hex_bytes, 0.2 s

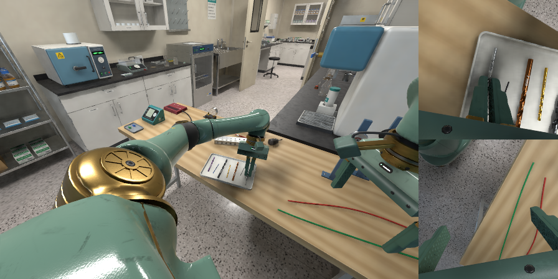R 277 273 168, 0 100 0, -5 0 100, 110. L 156 483 455, -14 91 -38, -94 0 34, 4. Camera 502, 0 57 82, 100 0 0

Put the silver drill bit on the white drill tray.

8007FF8008008008000007FE7FB804800800800F33
